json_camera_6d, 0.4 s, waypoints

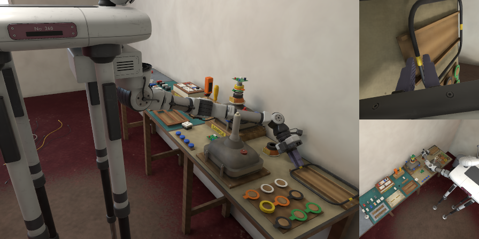R 536 201 1143, 34 87 -35, 31 -45 -83, 15. Base. Camera 1470, 2 -90 -43
{"arm": {"position": [0.536, 0.201, 1.143], "rotation": [0.885, -0.176, 0.430, 0.314, -0.455, -0.833], "gripper": 0.015}, "base": [0.000, 0.000, 0.000]}

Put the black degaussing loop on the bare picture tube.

{"arm": {"position": [0.539, 0.209, 1.141], "rotation": [0.885, -0.177, 0.430, 0.314, -0.454, -0.834], "gripper": 0.000}, "base": [-0.001, 0.000, 0.000]}
